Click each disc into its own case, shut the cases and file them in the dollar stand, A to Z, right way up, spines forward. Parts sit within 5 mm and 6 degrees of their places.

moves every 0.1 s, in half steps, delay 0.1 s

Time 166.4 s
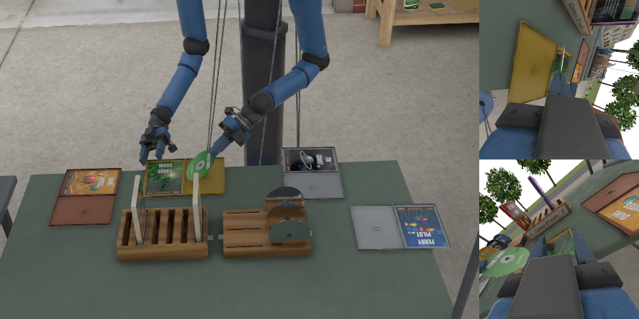C539 R413811639496504400410543505052e449768758 L466802634428555457445418488000e558763721

R467518540494482483500 L500528519514484516500
L501512508505494509500
hold
L500500500
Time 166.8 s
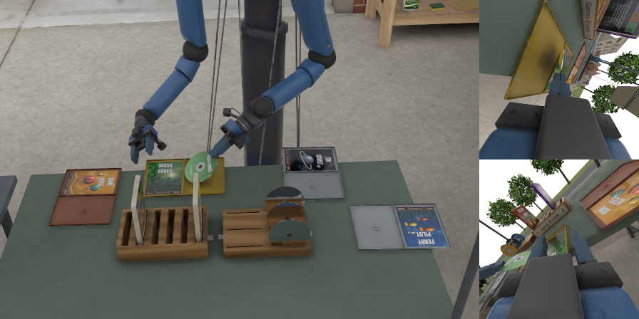C539 R405814647508498400415553493052e448769751 L465808638427550454458413473000e563761721

R500498500500500500500
R497510516503492495500 L502508499
R492524539506482485500 L504518499500498500514
R493532549508476479500 L503518497
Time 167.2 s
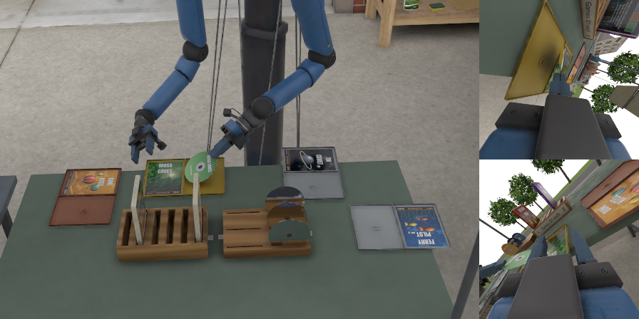C539 R406815648510499401416554491052e448769751 L465808638426550454458413474000e563761721

R500534546507472477500 L501508497500500500500
R509530541508472479500
R518524536508472480500
R528516527508470479500
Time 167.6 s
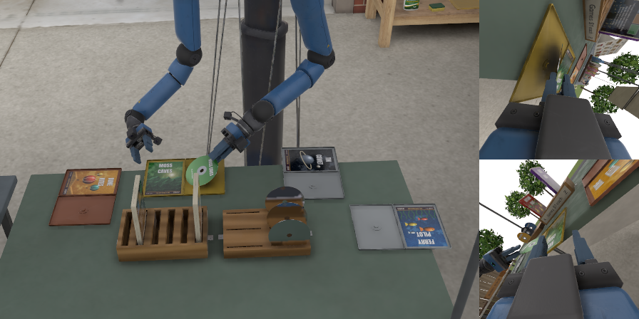C539 R405822658529501404429567479052e442770745 L466811638427550454458413473014e562762721

R533508517508470479500
R532502496506476485500
R530500471504486492500
R532500456
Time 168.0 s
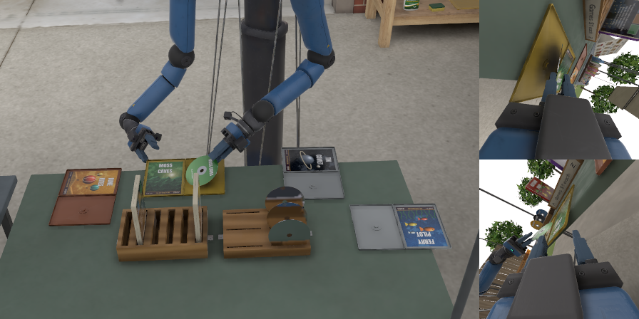C539 R412824661548500412445578470052e435770741 L466811638427550454458413473014e562762721

R530500450
R522498463 L505510503
R508498485 L509526508
L511538509
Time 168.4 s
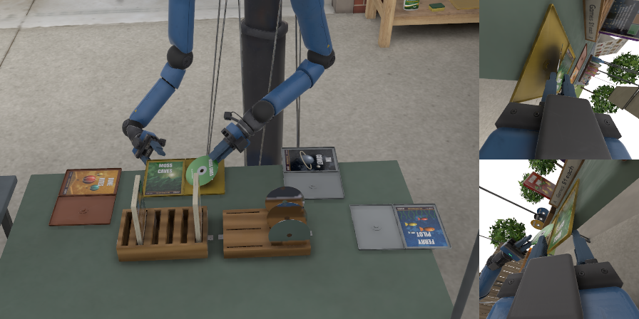C539 R418824652550500414447579469052e435769739 L466812638427550454458413473014e562762721

R498500501 L511542507
L513530506
L515512508
L516500511
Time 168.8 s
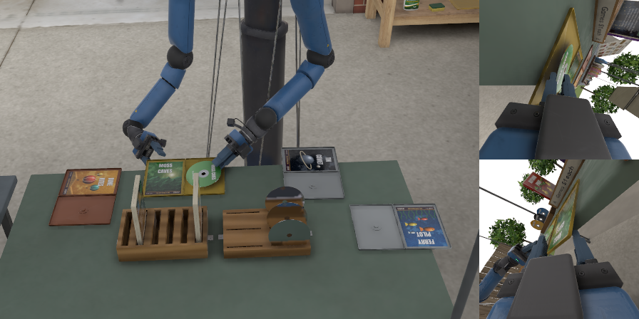C539 R418824652550500413446579470052e435769739 L469819639427550454458413473014e562761722

L516498511
L516488503504502494500
L516476492513508487504
L511478482517510480500
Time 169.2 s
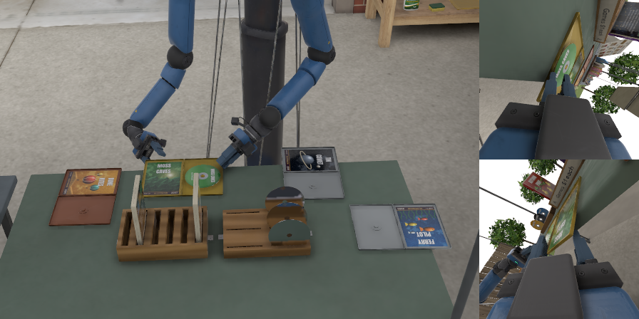C539 R418824652550500413446579470052e435769739 L472819641427552455456414472014e562760726

L504490473518508473507
L496500470520506470500
L490504470520504470509
L482504477520502470500
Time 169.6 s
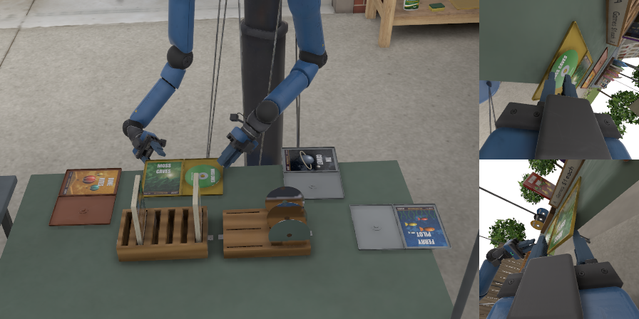C539 R418824652550500413446579470052e435769739 L473816636436570468440428465021e554764722

L477504482519502468503
L473504488518500467500
L472504492518498467500
L469504495517498467500
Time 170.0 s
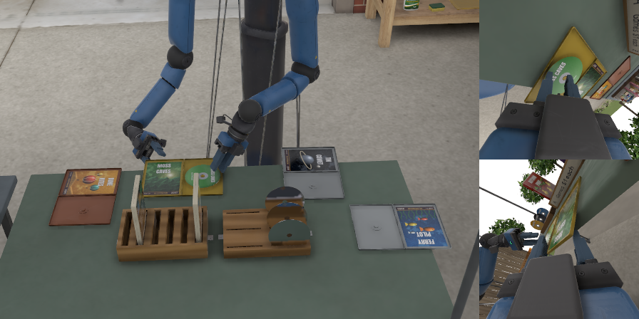C539 R418824652550501413446579470052e435769739 L469817632454587479425450456026e546768706

L468504500517498467500
L472506505517498467500
L475508506515498468500
L480510509515498468500
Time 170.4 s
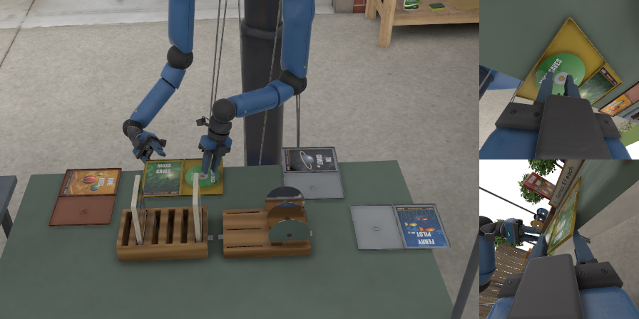C539 R418824652550501413446579470052e435769739 L462818632478597490417476450026e534770691

L485514511515496470500
L490520509510496478500
L497526503
L501520502
